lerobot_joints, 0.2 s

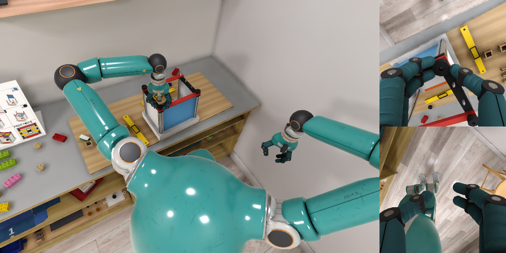R joints -17 139 36 130 127 -63 145, 298 -242 265, 3 1 -100, -6 -100 -1, 31, tips 0 -25 145, 12 23 147, -12 23 147. L joints 105 88 -87 119 -71 85 164, 374 292 263, 0 0 -100, -40 92 0, 21, tips 0 19 145, 12 -20 146, -12 -19 146. Torso joints 487. Base. Camera -240 -3 1001, 59 13 -79, 32 -94 8
{"right_j1.pos": -17.3, "right_j2.pos": 139.0, "right_j3.pos": 35.8, "right_j4.pos": 129.7, "right_j5.pos": 127.5, "right_j6.pos": -62.7, "right_j7.pos": 145.3, "right_grip.pos": 24, "right_thumb_x.pos": 0.0, "right_thumb_y.pos": -24.5, "right_thumb_z.pos": 145.2, "right_index_x.pos": 11.5, "right_index_y.pos": 23.4, "right_index_z.pos": 146.6, "right_middle_x.pos": -11.5, "right_middle_y.pos": 23.4, "right_middle_z.pos": 146.6, "left_j1.pos": 105.4, "left_j2.pos": 88.3, "left_j3.pos": -86.5, "left_j4.pos": 119.0, "left_j5.pos": -70.9, "left_j6.pos": 85.4, "left_j7.pos": 164.4, "left_grip.pos": 17, "left_thumb_x.pos": 0.0, "left_thumb_y.pos": 19.3, "left_thumb_z.pos": 145.0, "left_index_x.pos": 11.5, "left_index_y.pos": -19.7, "left_index_z.pos": 146.4, "left_middle_x.pos": -11.5, "left_middle_y.pos": -18.7, "left_middle_z.pos": 146.5, "t1.pos": 486.9, "forward.pos": 0.0, "left.pos": 0.0, "turn_left.pos": 0.0}

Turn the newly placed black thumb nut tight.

{"right_j1.pos": -17.3, "right_j2.pos": 139.0, "right_j3.pos": 35.8, "right_j4.pos": 129.7, "right_j5.pos": 127.5, "right_j6.pos": -62.7, "right_j7.pos": 145.3, "right_grip.pos": 24, "right_thumb_x.pos": 0.0, "right_thumb_y.pos": -23.8, "right_thumb_z.pos": 145.2, "right_index_x.pos": 11.5, "right_index_y.pos": 22.8, "right_index_z.pos": 146.3, "right_middle_x.pos": -11.5, "right_middle_y.pos": 22.9, "right_middle_z.pos": 145.9, "left_j1.pos": 103.7, "left_j2.pos": 88.2, "left_j3.pos": -84.6, "left_j4.pos": 118.7, "left_j5.pos": -71.1, "left_j6.pos": 86.0, "left_j7.pos": 145.6, "left_grip.pos": 17, "left_thumb_x.pos": 0.0, "left_thumb_y.pos": 17.8, "left_thumb_z.pos": 144.5, "left_index_x.pos": 11.5, "left_index_y.pos": -18.8, "left_index_z.pos": 146.3, "left_middle_x.pos": -11.5, "left_middle_y.pos": -18.0, "left_middle_z.pos": 146.4, "t1.pos": 486.9, "forward.pos": 0.0, "left.pos": 0.0, "turn_left.pos": 0.0}
